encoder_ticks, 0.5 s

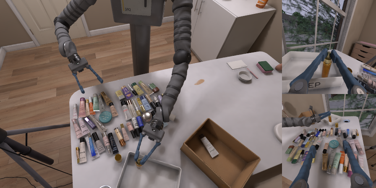R joints 16 54 -31 117 -121 41 -28, 542 -166 167, 57 68 -46, 76 -65 0, 100. L joints 48 14 -51 37 -132 -22 9, 862 170 122, 96 -29 1, -29 -96 0, 13. Camera 1012 218 818, -57 -13 -81, -20 98 -2
2229,2663,1697,3380,673,2515,1730,100,2591,2204,1471,2464,543,1796,2146,13

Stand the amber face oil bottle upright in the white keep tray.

2229,2663,1697,3380,673,2515,1731,100,2591,2204,1471,2464,543,1796,2146,41
